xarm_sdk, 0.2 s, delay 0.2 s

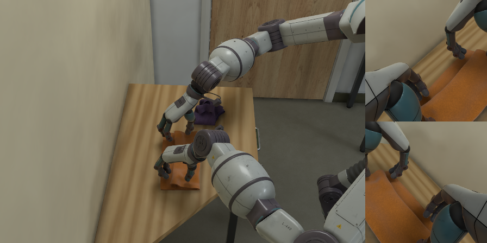R 732 -74 822, -1 0 -100, 92 39 -1, 50, tips 21 22 153, 30 93 155, 6 93 154. L 724 119 825, 0 0 -100, -96 27 0, 50, tips 21 -22 153, 30 -93 155, 6 -93 154. Base. Camera 655 1050 2010, 4 -71 -71, -100 -6 0
right.set_servo_cartesian([732.1, -73.5, 822.2, -179.3, -0.5, 113.1])
right.set_gripper_position(361)
right.move_thumb(21.3, 22.5, 153.3)
right.move_index(29.6, 93.4, 154.6)
right.move_middle(5.5, 93.4, 154.3)
left.set_servo_cartesian([724.3, 119.1, 824.7, -179.7, -0.1, -105.6])
left.set_gripper_position(360)
left.move_thumb(21.3, -22.4, 153.4)
left.move_index(29.8, -93.0, 154.6)
left.move_middle(5.8, -93.3, 154.5)
base.move(0.0, 0.0, 0.0)

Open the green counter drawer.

right.set_servo_cartesian([737.5, -71.3, 822.0, -179.4, -0.5, 113.1])
right.set_gripper_position(359)
right.move_thumb(21.3, 22.2, 153.5)
right.move_index(29.6, 93.5, 154.6)
right.move_middle(5.6, 93.8, 154.3)
left.set_servo_cartesian([729.8, 117.4, 824.7, -179.7, -0.1, -105.6])
left.move_thumb(20.9, -22.7, 153.3)
left.move_middle(5.6, -93.7, 154.7)
